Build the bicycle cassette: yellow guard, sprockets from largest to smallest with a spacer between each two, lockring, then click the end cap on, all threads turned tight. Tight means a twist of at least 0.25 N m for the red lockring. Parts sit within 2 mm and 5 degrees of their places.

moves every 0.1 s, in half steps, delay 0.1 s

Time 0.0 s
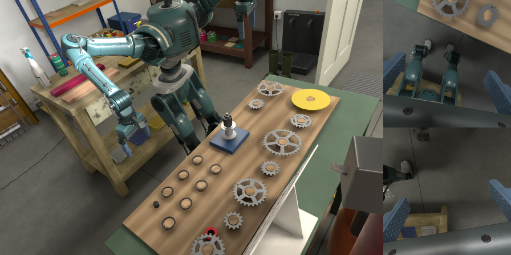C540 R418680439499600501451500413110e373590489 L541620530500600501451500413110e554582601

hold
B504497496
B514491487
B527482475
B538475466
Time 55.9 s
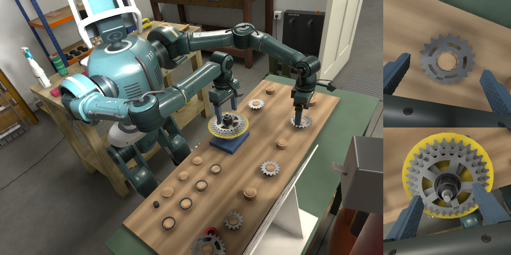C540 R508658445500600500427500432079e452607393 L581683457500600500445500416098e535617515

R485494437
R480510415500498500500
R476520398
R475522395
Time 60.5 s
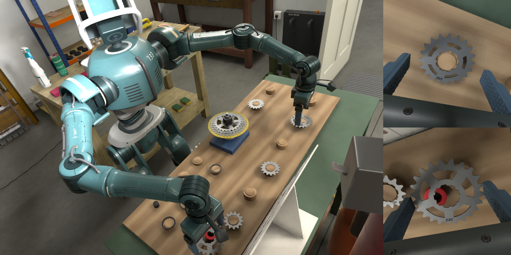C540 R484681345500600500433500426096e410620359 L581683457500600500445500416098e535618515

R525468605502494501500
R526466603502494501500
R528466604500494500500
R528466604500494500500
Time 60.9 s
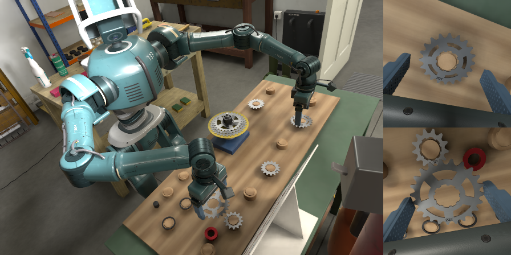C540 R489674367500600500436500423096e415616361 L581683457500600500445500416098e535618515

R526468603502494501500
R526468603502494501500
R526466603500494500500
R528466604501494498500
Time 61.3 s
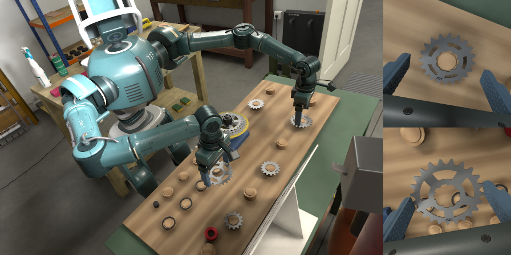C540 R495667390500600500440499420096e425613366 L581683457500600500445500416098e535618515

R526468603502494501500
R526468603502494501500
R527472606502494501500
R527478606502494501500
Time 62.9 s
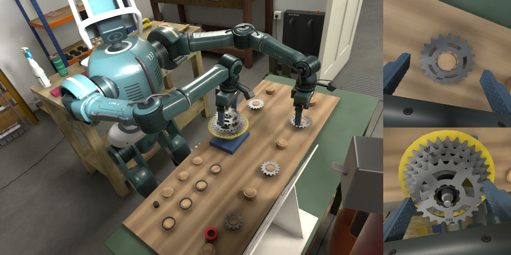C540 R508663445490599506448500415096e454612396 L581683457500600500445500416098e535618515

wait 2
R499502502
R497504501
R497506501
hold
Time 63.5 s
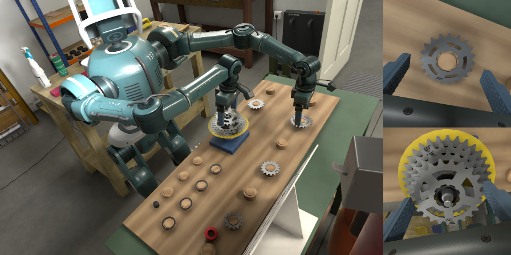C540 R508664446490599506448500415096e454613396 L581683457500600500445500416098e535618515

R497504501
R495502504
R496502502497500493500
R499502502493500489500
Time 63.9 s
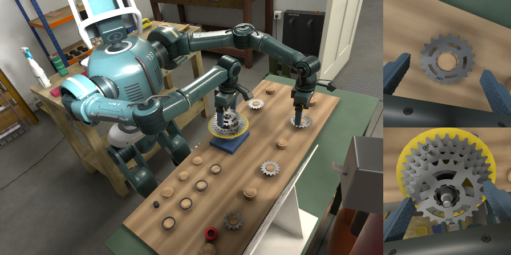C540 R508665446492600505448500415096e454613396 L581683457500600500445500416098e535618515

R499502502491500488500
R499502502493500489500e494488491
R499502502
hold
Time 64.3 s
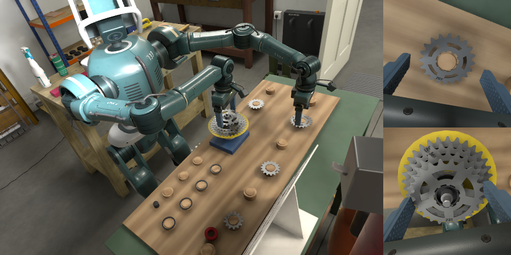C540 R508665446500600500448500415096e453611394 L581683457500600500445500416098e535617515

R499500502500500500500
hold
R499500502
R500510500
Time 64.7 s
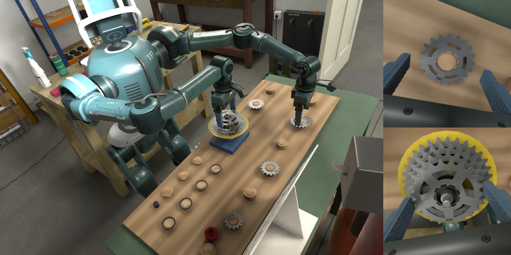C540 R508665446500600500448500415096e453611394 L581683457500600500445500416098e535617515

R500520500
R500520500
R501516498500500500510
R500510500500500500508
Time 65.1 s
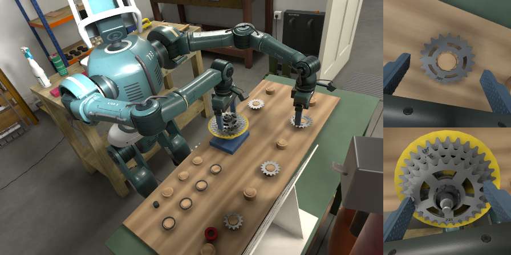C540 R508669446500600500448500415102e453613394 L581683457500600500445500416098e535617515

hold
hold
R500496500
R500484500
R500468500
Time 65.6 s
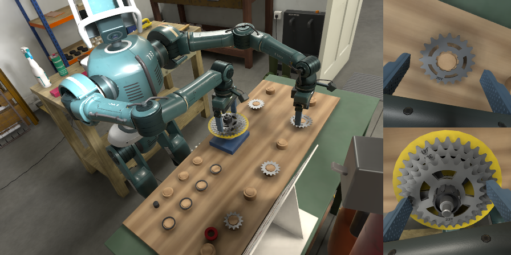C540 R507669446500600500448500415104e453612394 L581683457500600500445500416098e535617515

R501450498
R499438494
R492450483500502500500
R484472465500506500500
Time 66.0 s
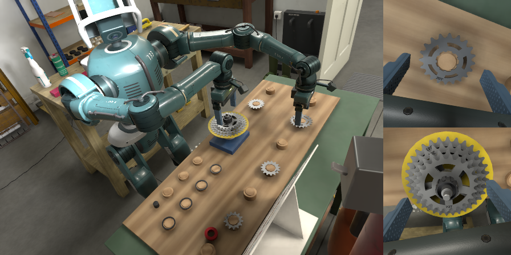C540 R507658445500600500448500415104e452607393 L581683457500600500445500416098e535617515

R474490439500510500500
R464498417500514500460
R456502403500516500460
R456504400500516500460
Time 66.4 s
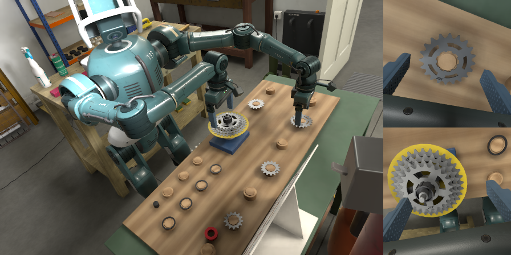C540 R501656431500600500441500420100e441606380 L581683457500600500445500416098e535617515

R459510407499516502461
R464522417499516502500
R474544439499512502500
R484564462500510500500
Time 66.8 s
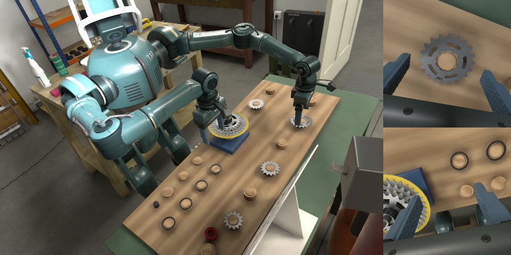C540 R493660411500600500431500427064e429610369 L581683457500600500445500416098e535617515

R493586481500508500500e486534489
R500598493500506500500 Le500498500
R501588498500504500500
R502566501500504500500
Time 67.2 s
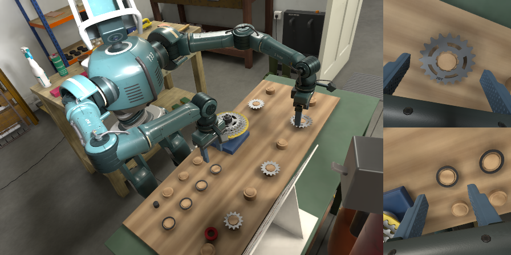C540 R491680408500600500428500431056e428618368 L581683457500600500445500416098e535617515

R499540502
R502516501
R500504500
hold
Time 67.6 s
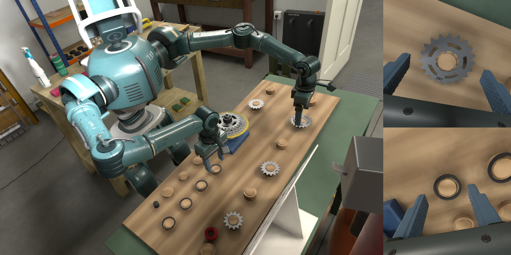C540 R491686408500600500427500432056e428621368 L581683457500600500445500416098e535617515

hold
R500512500
R500526500
R500530500
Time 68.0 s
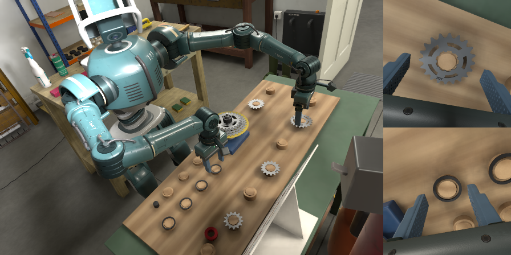C540 R491689408500600500427500432056e428622368 L581683457500600500445500416098e535617515

R500524500
R500516500
hold
hold
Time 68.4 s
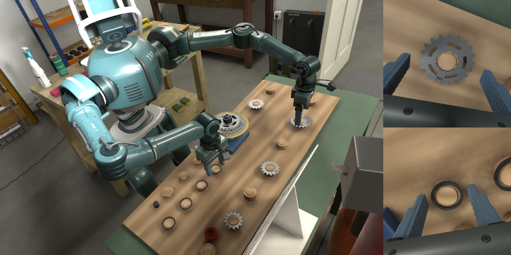C540 R491692408500600500427500432056e428624368 L581683457500600500445500416098e535617515

R500498500498500499482
hold
hold
hold
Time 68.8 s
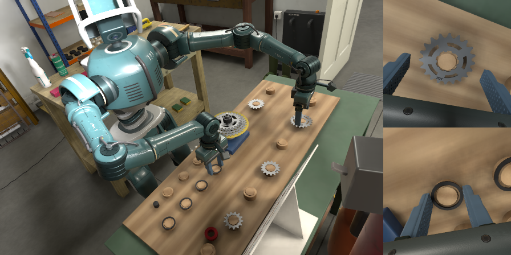C540 R491692408500600500427500432043e428624368 L581683457500600500445500416098e535617515

R500498500
R500486500500500500493
R501468506500500500504
R506442518
R512420531
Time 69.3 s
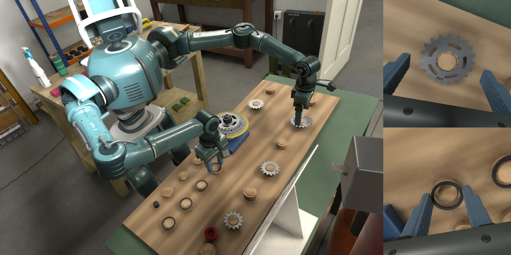C540 R491687409500600500427500432043e429620369 L581683457500600500445500416098e535617515

R519408542
R524408550
R526414561
R532424571502500501500
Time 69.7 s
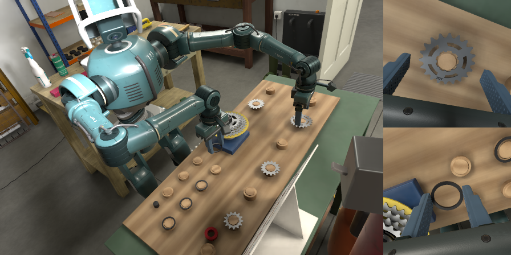C540 R496668418500600499427500432043e436611375 L581683457500600500445500416098e535617515

R538442584
R541460591
R538480587
R533496572
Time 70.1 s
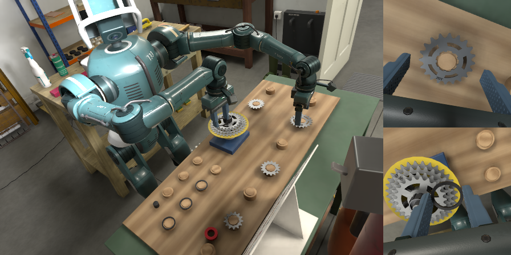C540 R504656436500600500427500432043e448606389 L581683457500600500445500416098e535617515

R522514549
R512528526
R505534508
R502530501
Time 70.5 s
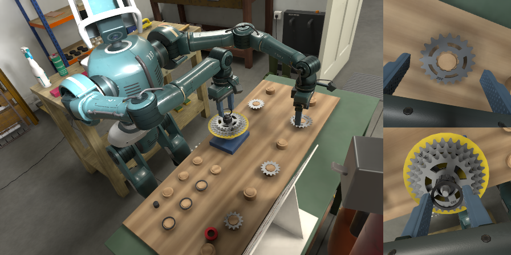C540 R508660446500600500427500432043e453608395 L581683457500600500445500416098e535617515

R500518500
hold
hold
R500506500 L500514500
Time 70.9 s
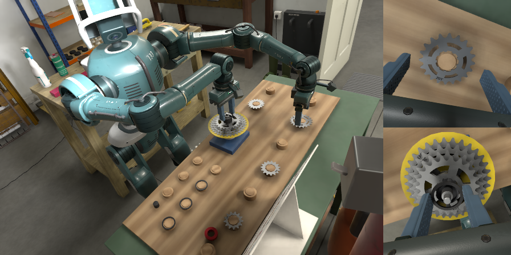C540 R508663446500600500427500432043e453609394 L581683457500600500445500416098e535617515

R500514500 L500526500
R500520500 L498530499
R500522500 L500526500
R500520500 L500514500
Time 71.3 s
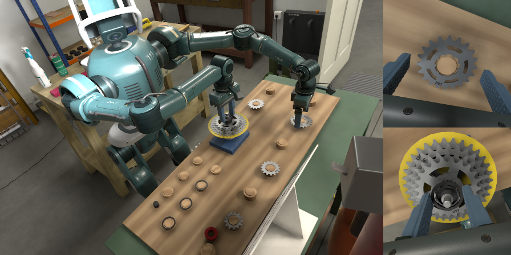C540 R508666446500600500427500432043e453611394 L581688457500600500445500416098e535620514

R500514500
R500506500 L500500500
hold
R500500500500500500510 L500500500500500500481
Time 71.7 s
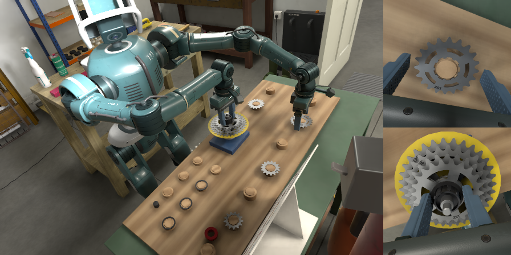C540 R508669446500600500427500432043e453612394 L581689457500600500445500416098e535620514

R500500500500500500508
hold
hold
hold
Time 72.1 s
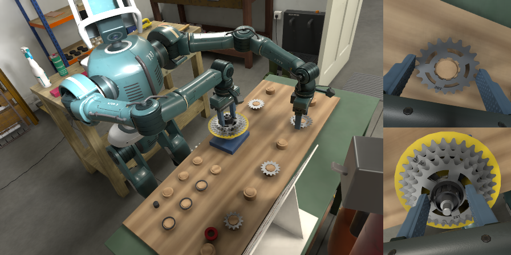C540 R508669446500600500427500432051e453612394 L581689457500600500445500416084e535620514

hold
R500486500 L496486500500500500493
R500468500500500500506 L488470500500500500504
R498450499 L465452495
R496442495 L440440491
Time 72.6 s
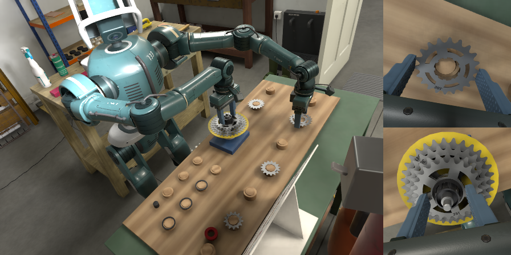C540 R508664446500600500427500432056e452609394 L579685457500600500445500416084e536617517

R488454481 L420436489500498500500
R477480465 L410442487500496500500
R464502440 L403444485
R452516421 L403444485499498502500
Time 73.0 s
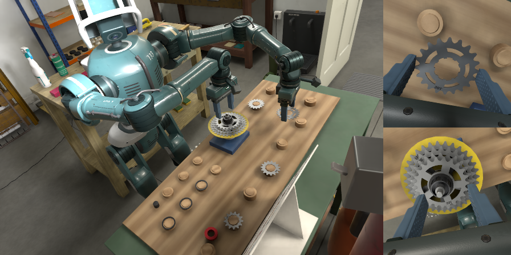C540 R504657440500600500427500432057e447606387 L561672454501600500447500415084e535610524

R445528410 L401444486501496503500
R444534412 L401448486e496468500
R444538412 L397456484501498503500
R445538410 L394466485501498503500
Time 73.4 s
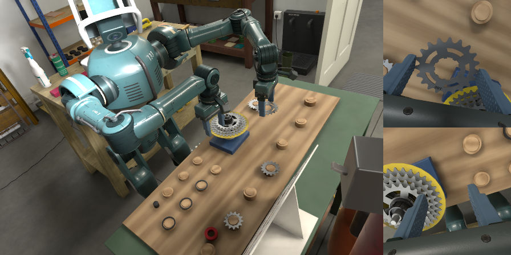C540 R493663421500600500427500432057e432611371 L540661451500600500448500414084e534604525

R445538410 L390474484501498506500
R447538411 L392482485503498507500
R444540412 L409492488503498507500
R444538412498500499500 L428504491503498507500
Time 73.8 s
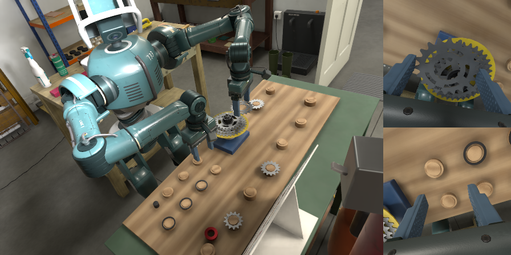C540 R481671402500600501427500432057e414616361 L517656448497600502450500414084e534601519

R446538413e415510474 L455520493505498508500e499500478
R446538413 L478532498505500510500
R451540419 L493532500504500509500
R459538433499502502500 L499524502503500507500
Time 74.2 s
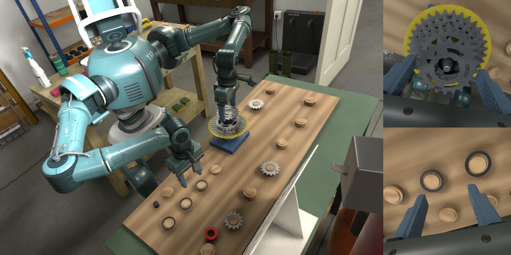C540 R467681381501600501427501432057e396619356 L508661447491599505451500413084e534603515

R473530455 L500512500
R486522480
R497512493
hold
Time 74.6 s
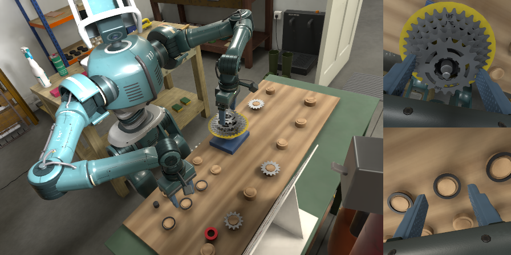C540 R463686375500600500426500432057e391621356 L508663447489599506451500413084e534604515

hold
hold
R502512501 L501504498
R502526501 L503508499
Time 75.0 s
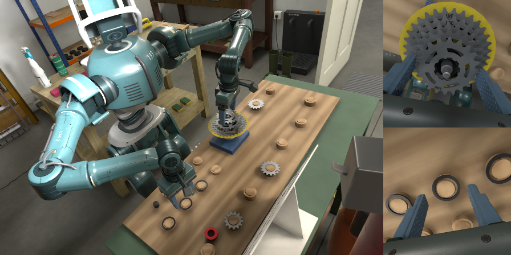C540 R464687375500600500426500432057e392621356 L508663447489599506451500413084e534604515

R502530501 L499508502
R501524503 L495504504
R499514502 L493502503497500493500
R500506500500500500482 L497502501493500489500
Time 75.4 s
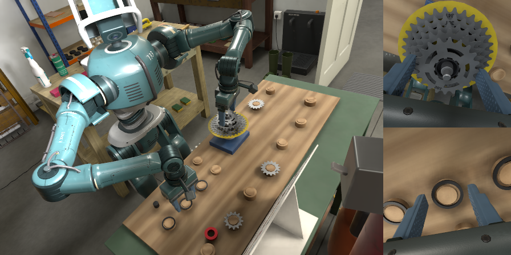C540 R464692375500600500426500432057e392623356 L508664447492600505451500413084e534604515

L497502501491500488500
L498502499493500489500
L498502499497500493500
R500500500500500500493 L500500500499500497500
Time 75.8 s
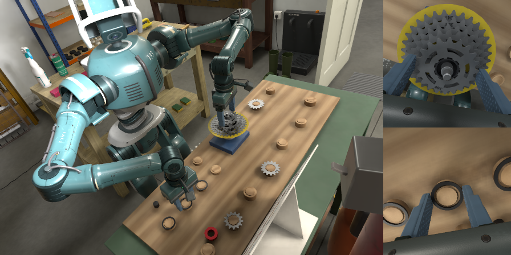C540 R464692375500600500426500432043e392623356 L508665447500600500451500413084e534603516

hold
hold
L500510500
L500518500
L500516500
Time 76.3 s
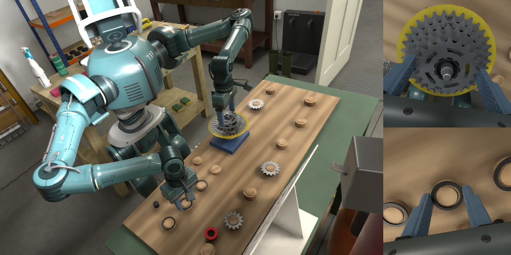C540 R464692375500600500426500432043e392623356 L508667447500600500450500413084e534604516

L501510498500500500510
L501504498500500500508
L500500500
hold
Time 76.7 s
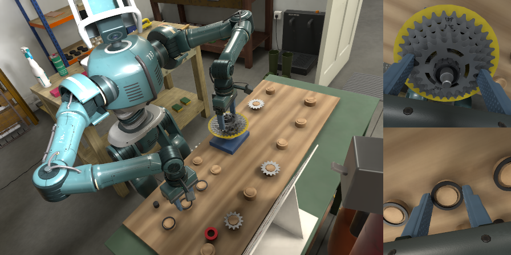C540 R464692375500600500426500432043e393623356 L508668447500600500450500413092e534605516

R500498500
R501486503
R505472510
R520456533
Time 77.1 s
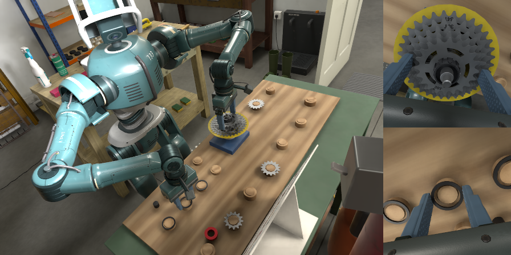C540 R465688377500600500426500432043e393622356 L508668447500600500450500413092e534605516

R535448557 L500498500
R547446573 L500486500
R550452582e576476514 L500470500
R553454586e581474521 L502452501e498490503
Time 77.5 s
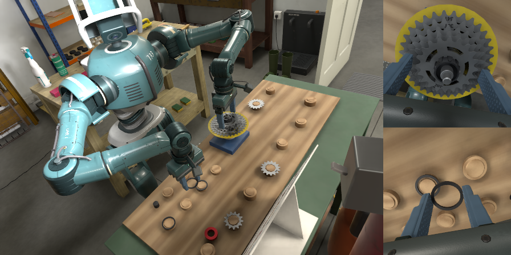C540 R474678390500600500426500432043e406618358 L508665447500600500450500413092e534603516

R554454587e583476530 L505442508e494468513
R554452587 L514456520
R552452588 L527478536
R554454587 L546494559
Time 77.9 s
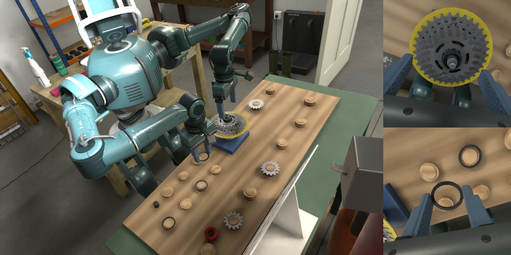C540 R485668409500600500426499432043e424613366 L511656451500600500450500413092e534599522

R554456587 L560500579500500500494
R553460589 L564506586
R553464589 L566514587501498498500
R556472588503498499500 L564528586
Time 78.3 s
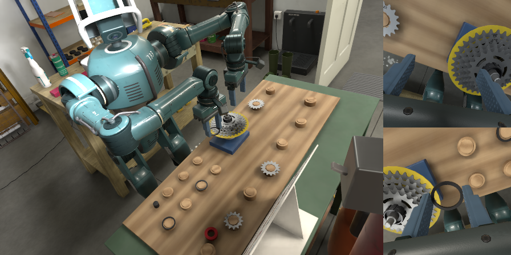C540 R497659429500600499426499432043e441608379 L524657469500600499451500413086e532605543

R555480586 L562542583e473524582
R545494572 L557556575e472524572
R531506552 L553568567e474534561
R518522528 L545578560e477532545
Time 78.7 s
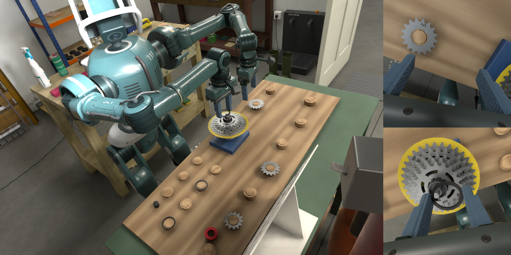C540 R507657445500600500427500432043e452607393 L537671487500600499451499413086e526611559

R507534511 L539578552
R503530502 L526562535
R502520501 L515544518
L506522506
